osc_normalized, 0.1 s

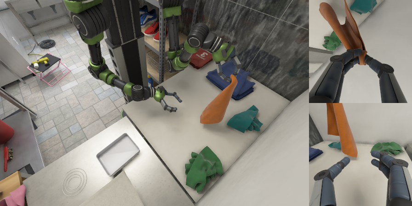R 457 -14 1021, 91 37 -20, 38 -92 1, 50, tips 0 -34 145, 12 33 146, -12 33 147. L 590 157 1240, 70 -1 -72, 52 69 50, 0, tips 0 8 145, 12 -5 147, -12 -6 148. Base. Camera 765 -378 1710, -47 32 -82, 59 81 -2

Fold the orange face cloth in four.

[-0.001, 0.041, 0.019, 0.002, -0.020, -0.009, 0.20, 0.000, 0.000, 0.000, 0.000, 0.000, 0.000, 0.000, 0.000, 0.000, 0.012, -0.010, 0.004, -0.049, -0.018, 0.049, 1.00, 0.000, 0.000, 0.000, 0.000, 0.000, 0.000, 0.000, 0.000, 0.000, 0.000, 0.000, 0.000]
